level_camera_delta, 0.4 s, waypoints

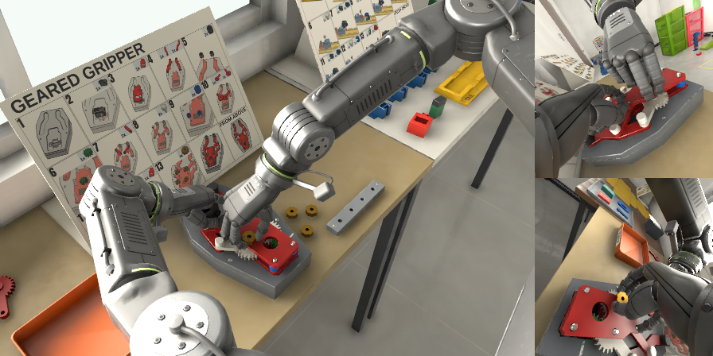R -20 626 467, 2 100 2, -89 2 -46, 15, tips 15 25 104, 19 53 104, 5 53 104, -8 34 49, -18 34 44. L -77 648 499, 35 93 -5, -68 22 -70, 0, tips 27 -65 79, 24 -92 102, 4 -33 53, -8 -32 49, -19 -32 46. Base. Camera 701, 1 72 69, 100 -1 0

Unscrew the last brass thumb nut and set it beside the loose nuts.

R499500502498393500485t497510498i500497499m500496498r500501499l500501499 L500503500499500501500t500500500i499506502m500500500r500500500l500500501 B500500500
